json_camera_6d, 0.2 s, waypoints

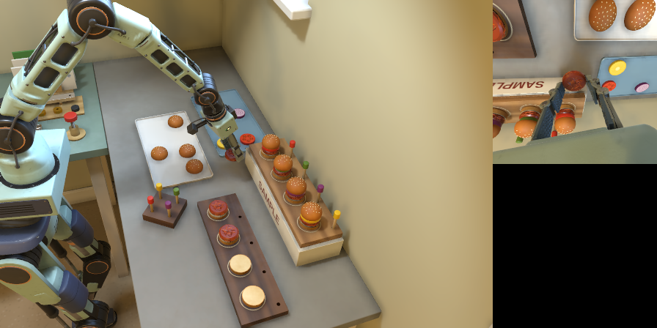R -42 -44 1400, 24 55 80, -58 -58 57, 52. Base. Camera 1044, 4 -73 -69
{"arm": {"position": [-0.042, -0.044, 1.400], "rotation": [-0.776, 0.605, -0.180, -0.583, -0.578, 0.571], "gripper": 0.052}, "base": [0.000, 0.000, 0.000]}

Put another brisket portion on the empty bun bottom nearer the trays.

{"arm": {"position": [-0.038, -0.007, 1.364], "rotation": [-0.776, 0.603, -0.185, -0.583, -0.574, 0.575], "gripper": 0.051}, "base": [0.000, 0.000, 0.000]}
